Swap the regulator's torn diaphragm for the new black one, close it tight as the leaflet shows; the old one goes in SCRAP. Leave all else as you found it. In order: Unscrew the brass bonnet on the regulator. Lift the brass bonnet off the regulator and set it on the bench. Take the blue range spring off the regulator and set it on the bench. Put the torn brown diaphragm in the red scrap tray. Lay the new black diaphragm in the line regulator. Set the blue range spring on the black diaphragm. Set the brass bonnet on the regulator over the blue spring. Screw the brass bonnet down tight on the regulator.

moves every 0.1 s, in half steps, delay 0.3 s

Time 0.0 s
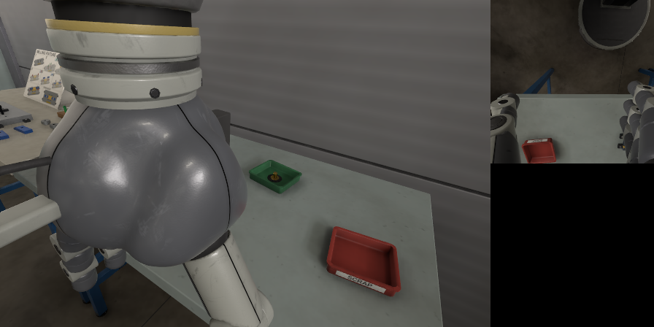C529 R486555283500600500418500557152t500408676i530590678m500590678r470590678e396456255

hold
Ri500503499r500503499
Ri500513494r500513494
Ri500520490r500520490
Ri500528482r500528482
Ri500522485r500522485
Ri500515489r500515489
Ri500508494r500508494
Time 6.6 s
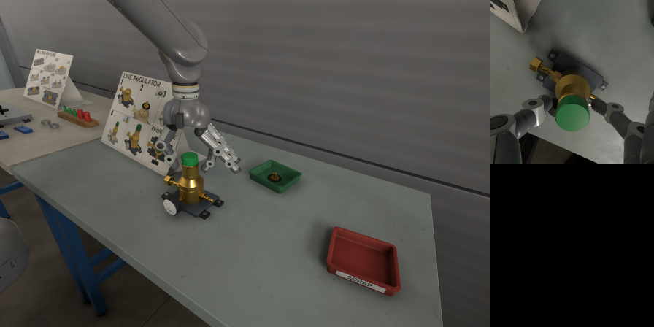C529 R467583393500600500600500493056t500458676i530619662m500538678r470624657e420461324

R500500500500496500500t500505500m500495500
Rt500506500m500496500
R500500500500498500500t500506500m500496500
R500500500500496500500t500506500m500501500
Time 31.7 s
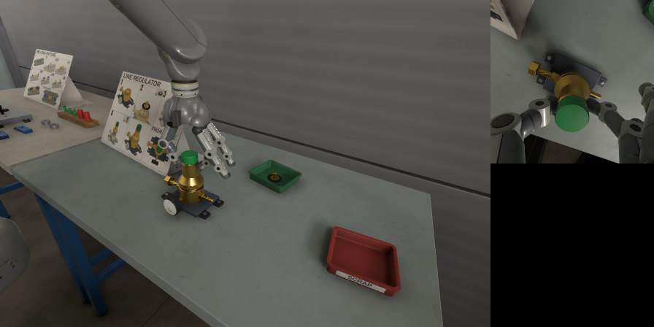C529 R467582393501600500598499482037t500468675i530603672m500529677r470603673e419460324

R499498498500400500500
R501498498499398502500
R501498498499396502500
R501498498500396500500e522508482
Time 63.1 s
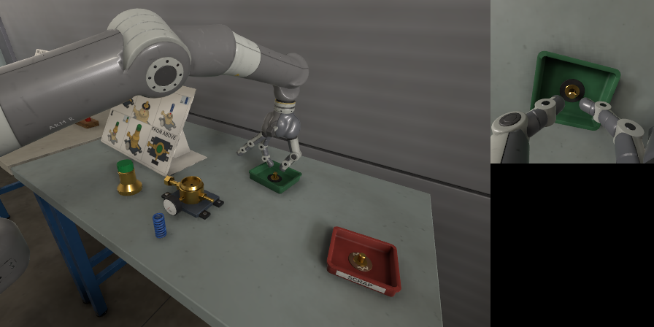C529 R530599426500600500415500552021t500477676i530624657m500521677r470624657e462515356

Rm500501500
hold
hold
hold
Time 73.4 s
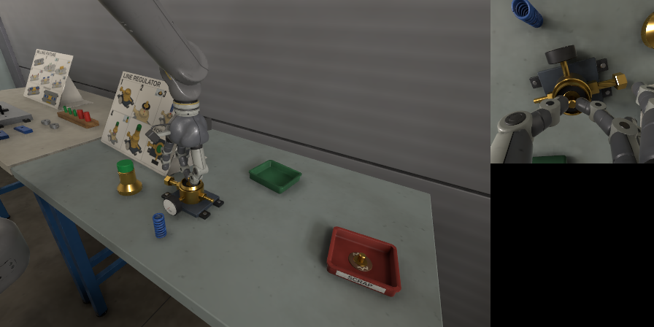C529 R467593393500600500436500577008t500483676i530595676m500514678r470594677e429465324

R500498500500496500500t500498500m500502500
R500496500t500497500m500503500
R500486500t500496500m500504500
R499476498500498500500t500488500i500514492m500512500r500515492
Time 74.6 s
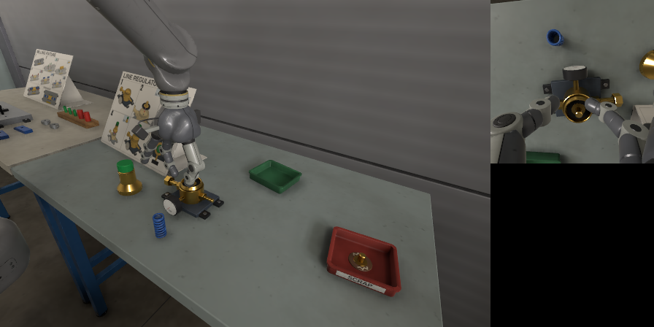C529 R462586380500600500422500562037t500469676i530619662m500530678r470620661e415458315

R484518456499482502500
R492518479500492500500i500503497
R497512491
hold
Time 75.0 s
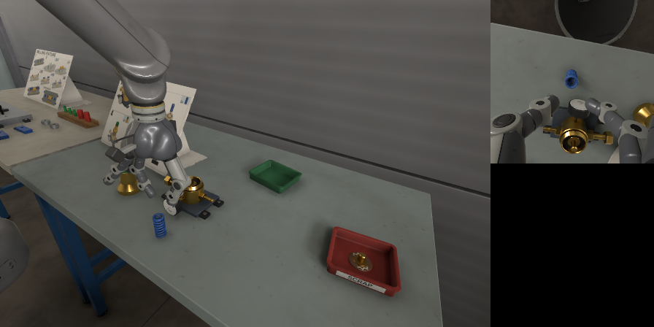C529 R455587362500600500408500540038t500469676i530623659m500530678r470624658e398454313

hold
hold
R502508501t500501500i500503497m500499500
R500520500t500504499i500501499m500494499r500498501
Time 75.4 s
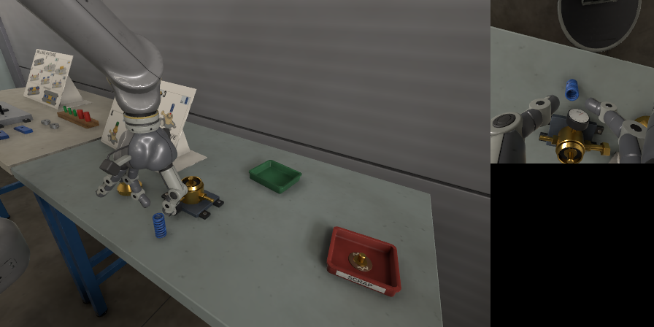C529 R454590359500600500407500537038t500469676i530622659m500530678r470624657e397454313

R501534498t500501500i500503497m500499500r500500499
R501544498i500504496m500499500r500501499
R500538500500498500500
R499524502
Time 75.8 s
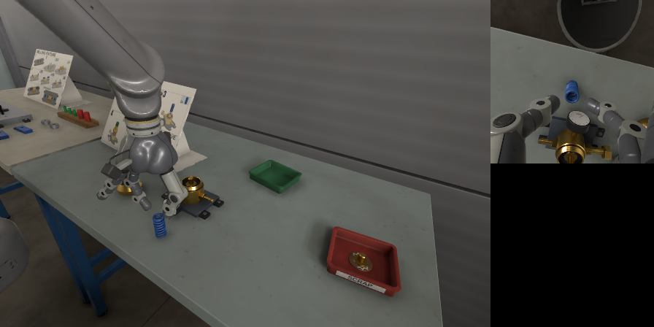C529 R454593359500600500407500537034t500470676i530621660m500527678r470623658e400454313

R499512502
Ri500505496
hold
Ri500503497
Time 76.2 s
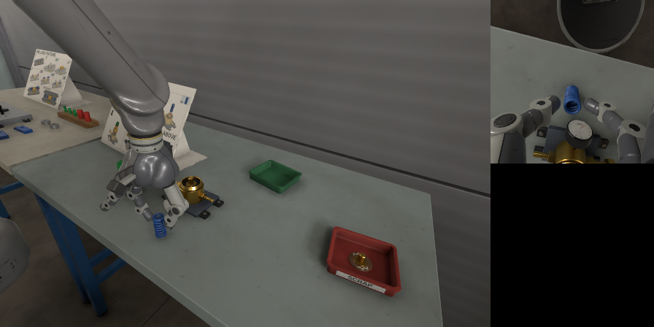C529 R454600359500600500407500536034t500470676i530621660m500527678r470625656e410456312

Rt500505500m500496500
R500500500500502500500m500495500
Rt500505500m500495500
R500498500500504500500t500505500m500495500
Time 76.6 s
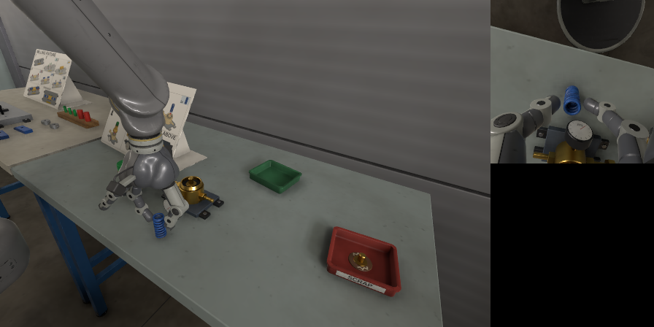C529 R454600359500600500407500536034t500470676i530625657m500527678r470625656e410456312

Rt500505500m500495500
R500500500500504500500t500505500m500495500
R500498500t500504499i500498502m500494498r500498502
R500488500t500508497i500493506m500487495r500493506
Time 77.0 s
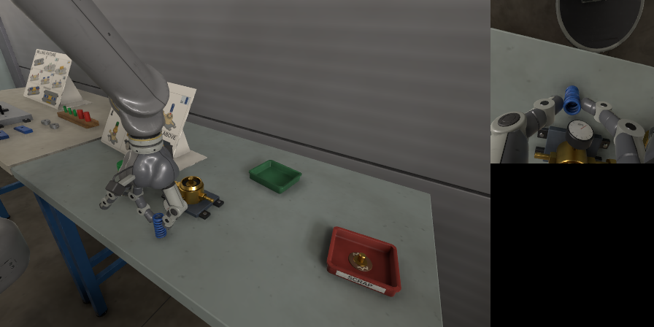C529 R454600359500600500408500538024t500475676i530625657m500522678r470625656e410456312

R500474500t500511495m500481492r500493506
R501450498i500492506r500492506
R501430502t500512496i500492506m500481493r500492506
R502422513t500512496i500492506r500492506
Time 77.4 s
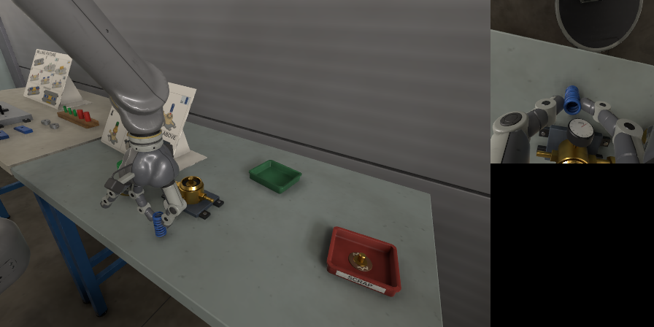C529 R454598359500600500408500540021t500477676i530621660m500521678r470621660e409456312

R508426528i500492505r500492505
R521446554499498502500i500492505r500492505
R531464578i500492505r500492505
R537480592499498502500i500492505r500492505e605516492
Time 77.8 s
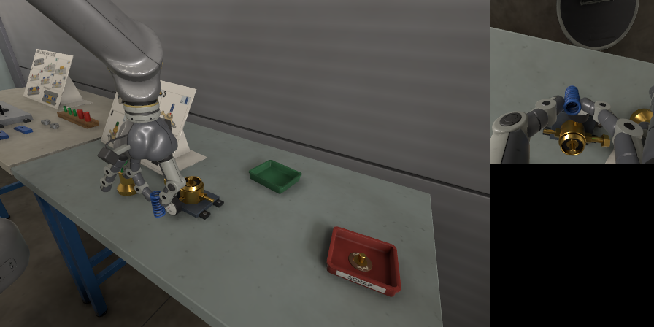C529 R455583361501600500408500540020t500478676i530612667m500521678r470612667e394453314

R536490596500496500500i500492505r500492505e613524498
R532498587i500493504r500492504
R526504575
R517512549
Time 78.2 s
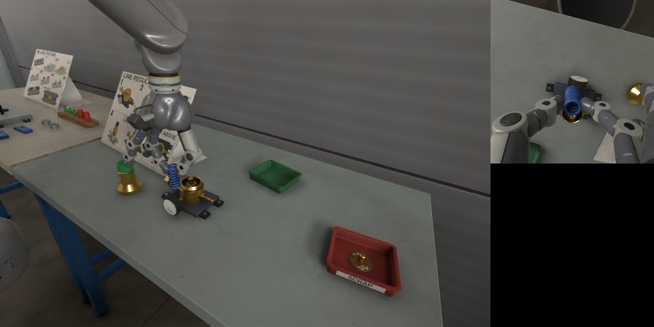C529 R461576378500600500408500538020t500478676i530603672m500521678r470603672e405455313

R509516526501498498500r500497501
R503510509
hold
hold
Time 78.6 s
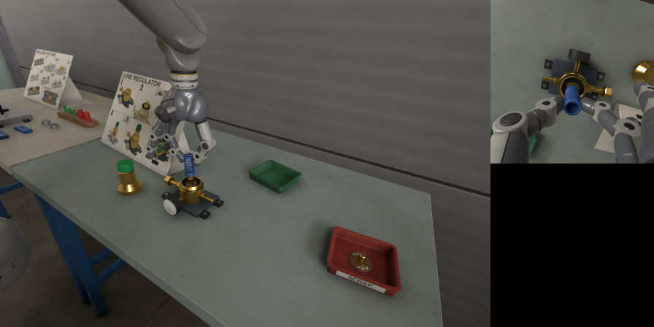C529 R466577392500600499407500537020t500478676i530598675m500521678r470596676e423461317

hold
R498508499
R498516499
R498520499
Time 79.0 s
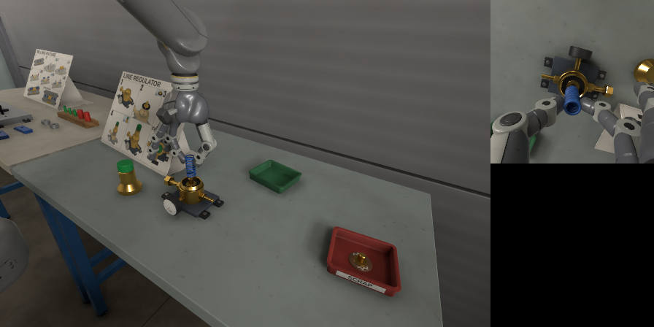C529 R467579393500600500407500536020t500478676i530598676m500521678r470594676e424462318

R498522499
R500522500
R500518500
R500510500
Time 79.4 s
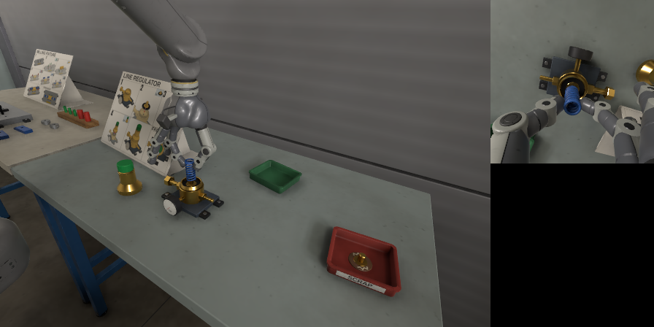C529 R467581393500600500407500536020t500478676i530598676m500521678r470594676e425462318

hold
hold
R500500500500502500500t500506498m500490497
Rt500499500m500499500
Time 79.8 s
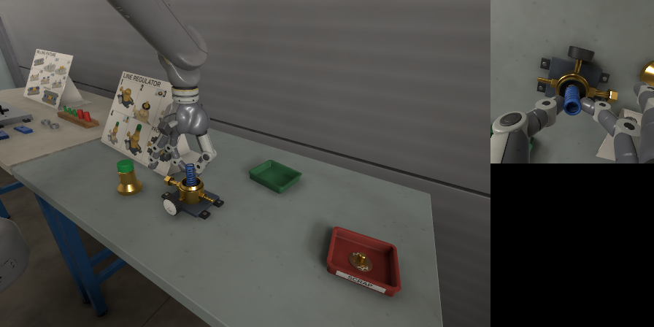C529 R467585393500600500407500536020t500478676i530598676m500521678r470594676e428463319

R500500500500502500500t500498500m500501500
R500500500500504500500t500497500m500503500
R500490500t500497500m500504500
R498478501t500492500i500508496m500508500r500509496
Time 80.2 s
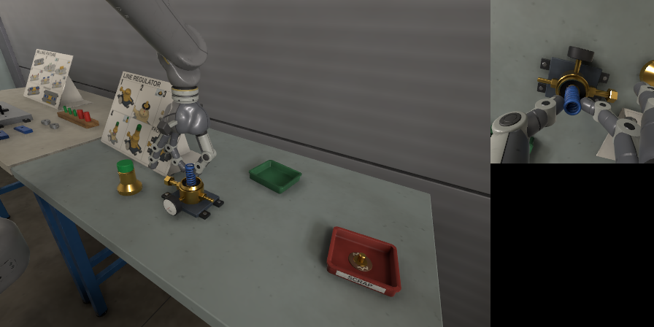C529 R467585393500600500407500537021t500477676i530598676m500521678r470594676e427463319

R496462501t500485500i500516491m500515500r500517491
R489452501t500485500i500516490m500514500r500517491
R467460507i500512492r500516490
R440474511i500506495r500515489
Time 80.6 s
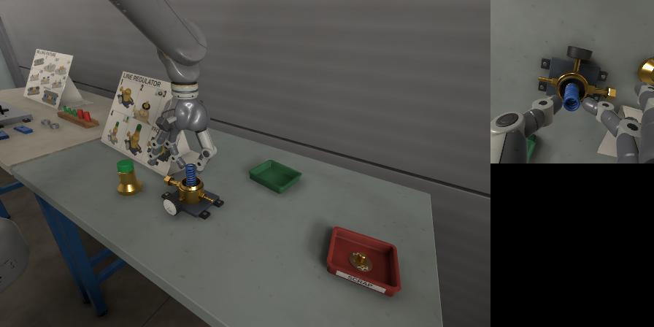C529 R466582393500600500408500539032t500471676i530601674m500527678r470598675e426463319

R420490518500498500500i500507495r500512491
R409500519r500508493e461488503
R405506518499498502500i500505496
R405508518i500505496r500503497
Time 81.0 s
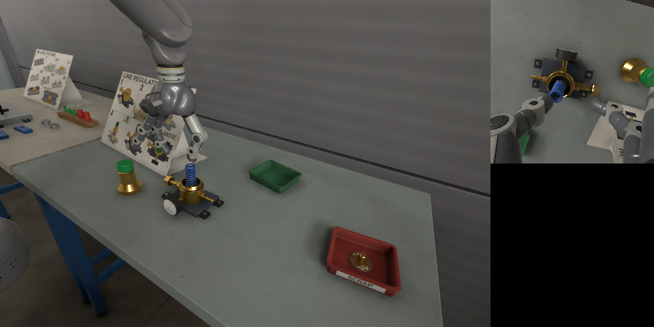C529 R457574395501600500408500539057t500459676i530614666m500539679r470619662e417459318

R403508519i500505496
R405510518500498500500i500505496
R416514517i500505495
R431518515i500505496
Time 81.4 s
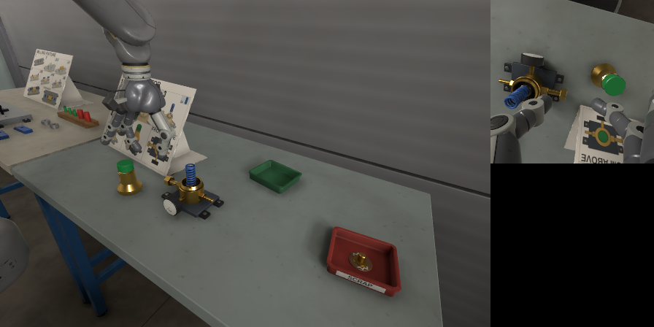C529 R436576399500600500407500538058t500458676i530618663m500539679r470622660e408456319

R455520510
R478518504501498502500i500503497
R494512500i500504496
R500504500
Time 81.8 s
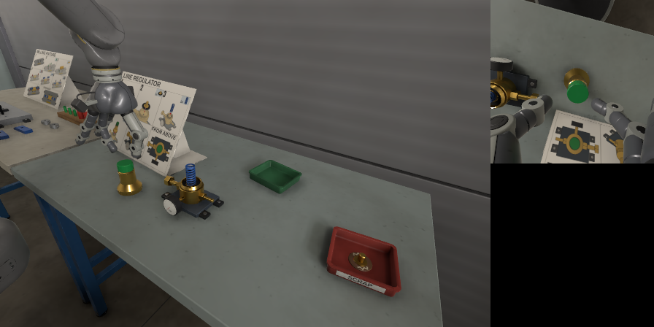C529 R419579402501600500407501537058t500458676i530621661m500539679r470622659e403455321

hold
hold
R503506503t500502499i500504497m500497499r500502498
R505516506t500506499i500502498m500491498r500501499
R505532506t500502500i500503497m500497500r500502498
